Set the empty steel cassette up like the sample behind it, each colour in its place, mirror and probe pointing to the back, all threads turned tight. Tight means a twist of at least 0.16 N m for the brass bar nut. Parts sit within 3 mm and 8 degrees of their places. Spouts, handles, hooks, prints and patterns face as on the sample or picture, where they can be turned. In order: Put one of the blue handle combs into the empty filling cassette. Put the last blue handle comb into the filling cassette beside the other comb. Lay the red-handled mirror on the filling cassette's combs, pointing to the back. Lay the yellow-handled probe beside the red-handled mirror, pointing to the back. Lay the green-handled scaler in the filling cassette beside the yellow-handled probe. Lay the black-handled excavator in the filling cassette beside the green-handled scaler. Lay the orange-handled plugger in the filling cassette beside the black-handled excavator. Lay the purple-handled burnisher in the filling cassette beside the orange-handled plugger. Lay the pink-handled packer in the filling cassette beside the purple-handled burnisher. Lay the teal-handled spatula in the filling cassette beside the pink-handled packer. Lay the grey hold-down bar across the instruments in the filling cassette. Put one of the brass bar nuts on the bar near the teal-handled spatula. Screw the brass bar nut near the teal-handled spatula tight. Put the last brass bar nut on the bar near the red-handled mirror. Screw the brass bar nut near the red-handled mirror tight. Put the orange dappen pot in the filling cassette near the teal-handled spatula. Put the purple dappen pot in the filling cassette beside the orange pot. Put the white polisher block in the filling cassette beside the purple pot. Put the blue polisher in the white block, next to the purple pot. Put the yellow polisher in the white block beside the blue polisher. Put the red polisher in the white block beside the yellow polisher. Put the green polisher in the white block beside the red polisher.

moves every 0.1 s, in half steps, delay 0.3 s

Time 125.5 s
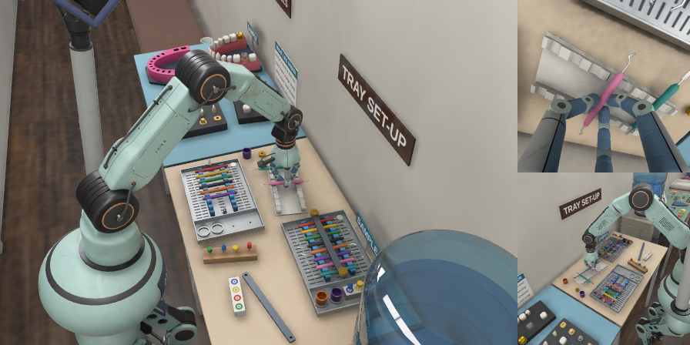C543 R513781551501600500489500599011t500484647i511507647m490507647e461659508

R403492468500492500500
R403502468499492502500
R403508468499490502500
R402514465499490502500
R405518468499492502500
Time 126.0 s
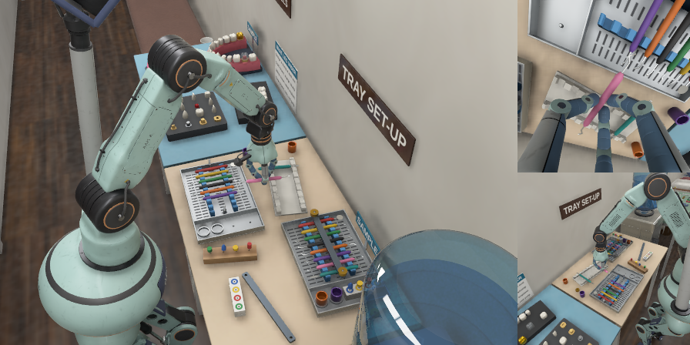C543 R491775543502600501483500598011t500484647i511507647m490507647e447646501

R420524473500494500500
R437526480500494500500
R462526487
R483522495
R496514499
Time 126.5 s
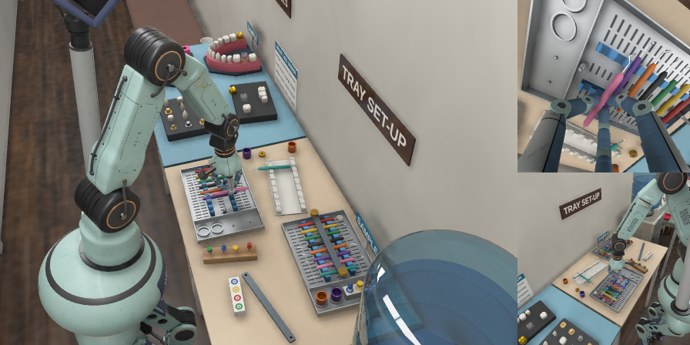C543 R466779535502600501475500597011t500484647i511507647m490506647e439641499

R500504500499500502500
hold
R500500500
hold
hold
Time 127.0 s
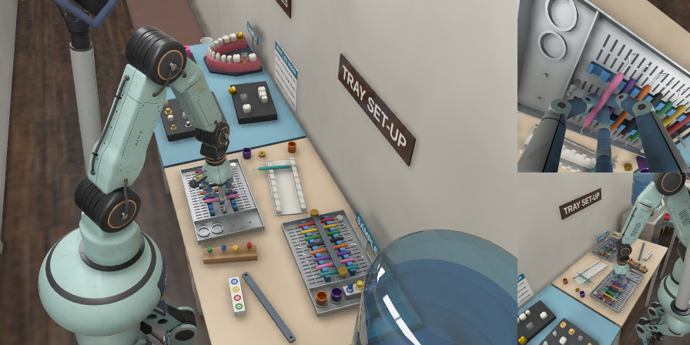C543 R463783533501600501474500597011t500484647i511507647m490506647e441642501

hold
R500506500501496498500
R500512500501494498500
R500514500
R500512500
R500506500
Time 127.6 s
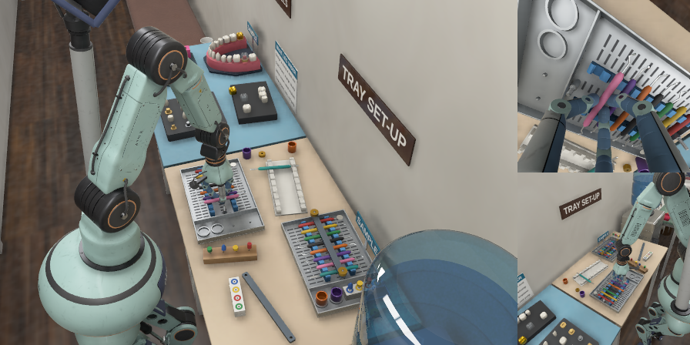C543 R463784533502600501472500596011t500484647i511507647m490506647e441643502

hold
hold
Rt500488500i505501500m497502500
Rt500485498i507502500m496503500
Rt500486497i509502500m494503500
Rt500491500i507503501m495503501
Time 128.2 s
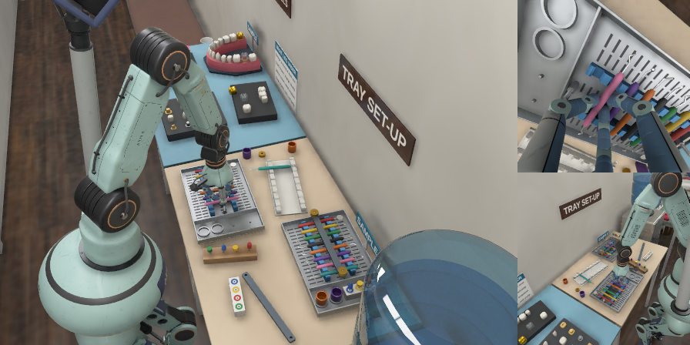C543 R463786533502600501471500596013t500482647i511507646m489506646e442644503

Rt500495503i504503501m497503502
Rt500498505i500504502m500503502
Ri496504503m502503503
Ri491502502m505502502
Rt500498502i488501501m507500501
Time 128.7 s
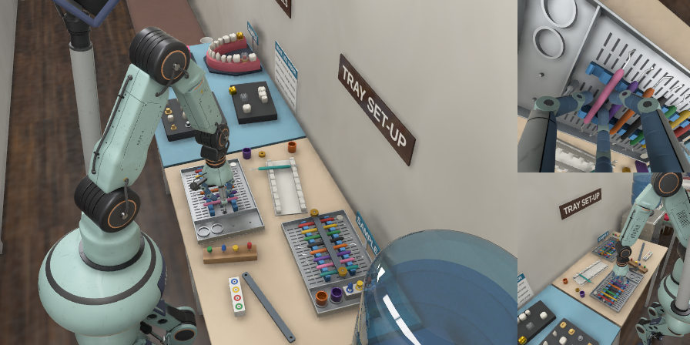C543 R463785534502600500471500596026t500474646i517508646m485508647e442644502

Ri489500498m508499498
Rt500498502i493499497m506498496
Ri503500498m499500497
R501502498t500499502i506500498m497499498
R502488501i506500500m496500500
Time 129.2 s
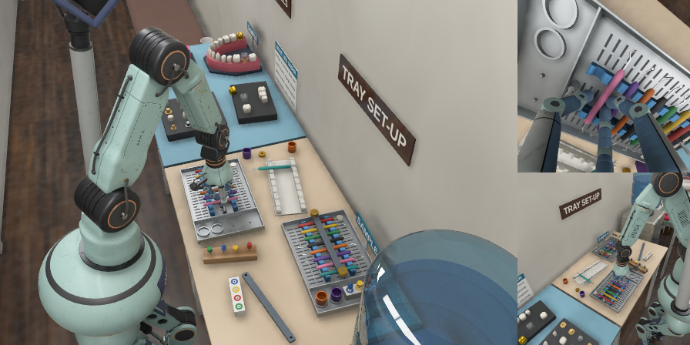C543 R463786534502600500471500596015t500474649i506508647m492508647e442644502

R507474504i505500501
R525466522502500501500t500499500
R548464541503502503500m498501501
R567468555503504505500
R576476562503506505500
